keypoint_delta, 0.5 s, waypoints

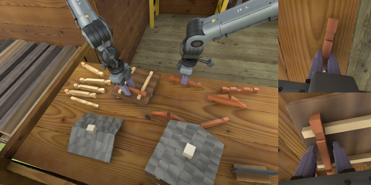R -95 562 439, 27 96 -12, 40 0 92, 36. L 178 601 505, 0 100 0, 42 0 91, 13. Camera 621, -7 80 59, 100 9 0

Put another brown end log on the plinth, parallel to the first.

R473453513497502504495502504 L455425508494499489505499512
